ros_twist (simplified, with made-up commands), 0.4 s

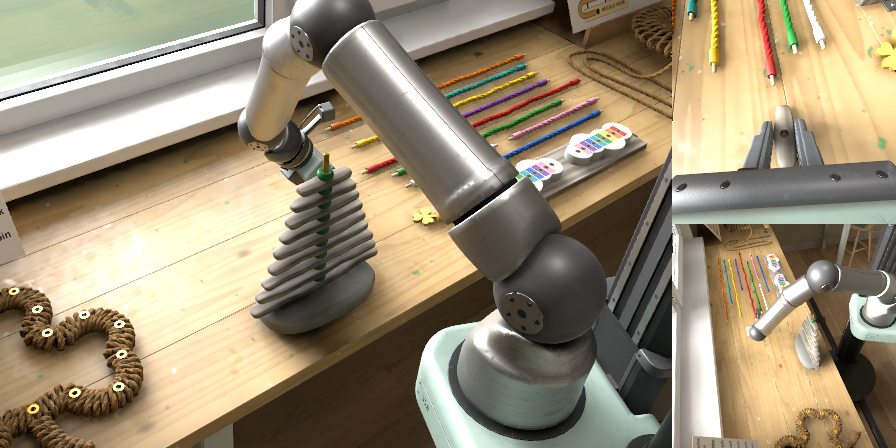R 103 -567 777, -65 -20 -73, -29 96 0, 24. Base. Camera 449 481 1617, -24 -72 -65, -96 26 7

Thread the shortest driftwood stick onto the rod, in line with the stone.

twist: {linear: {x: 0.038, y: 0.023, z: 0.071}, angular: {x: 0.00, y: 0.00, z: 0.01}}
gripper: {position: 0.000}
cmd_vel: {linear: {x: 0.000, y: 0.000}, angular: {z: 0.000}}
